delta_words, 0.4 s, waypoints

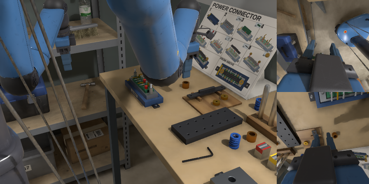R 154 441 900, -1 100 1, -42 -1 91, 26. L -286 439 996, 2 99 11, 21 10 -97, 54. Base. Camera 545, -1 50 87, 100 2 0

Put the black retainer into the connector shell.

R right 85 down 14 near 6 tipaway 1 tipright 4 L right 1 B500500500
